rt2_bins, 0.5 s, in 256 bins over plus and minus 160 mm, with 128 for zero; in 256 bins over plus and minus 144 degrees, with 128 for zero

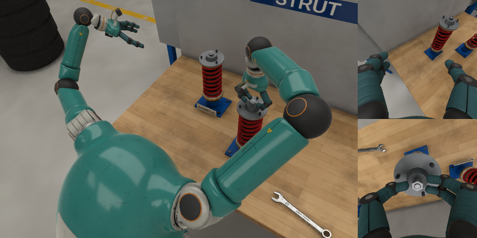R 508 -133 317, 0 -1 -100, 17 98 -1, 31, tips 0 -24 129, 12 25 130, -12 22 130. L 524 443 383, 65 -45 -61, -58 -82 -1, 118, tips 0 68 145, 12 -67 146, -12 -67 147. Base. Camera -118 -428 1076, 43 47 -77, 63 -76 -12

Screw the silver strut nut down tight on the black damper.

0 128 128 128 128 128 166 194 128 128 128 128 127 128 128 128 128 128 128 128 128 128 128 17 128 128 128 128 128 128 128 128 128 128 128 128
